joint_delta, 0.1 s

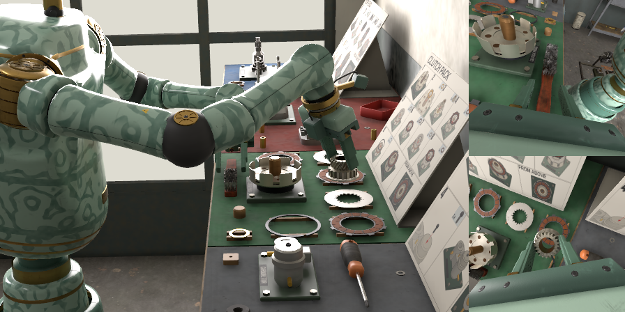R joints 87 25 -65 77 -141 100 -20, 644 -120 998, 32 22 -92, 58 -82 0, 47. L joints 27 55 -30 107 -94 79 -93, 420 190 876, 0 -84 -55, -100 1 0, 48. Torso joints 291. Base. Camera 470 -1547 1499, -2 95 -33, 100 1 -3

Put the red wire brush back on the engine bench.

R501501500502500501501483 L494496495491498495489500 B500500500
